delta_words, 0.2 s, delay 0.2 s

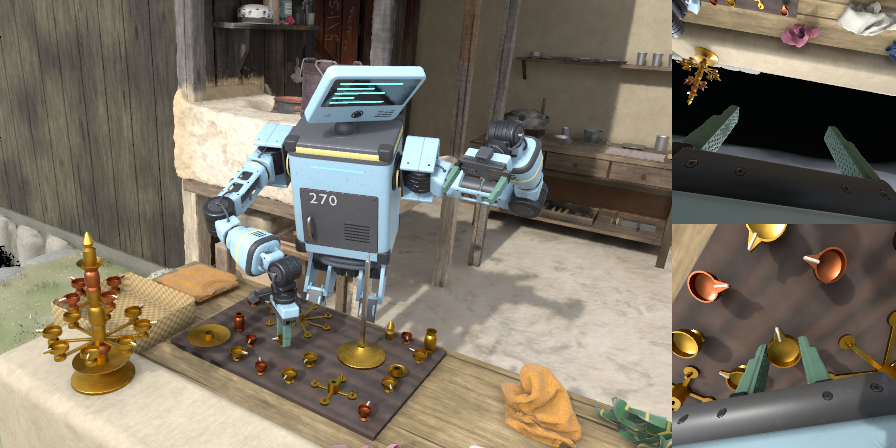R -108 837 1339, 0 100 0, -40 0 92, 37. L 334 365 1257, -53 57 -63, 77 1 -64, 110. Base. Camera 900, 2 34 94, 100 -5 0

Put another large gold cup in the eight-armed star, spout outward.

R left 33 up 12 away 85 tipaway 1 cw 3 close 37 L right 0 B500500500
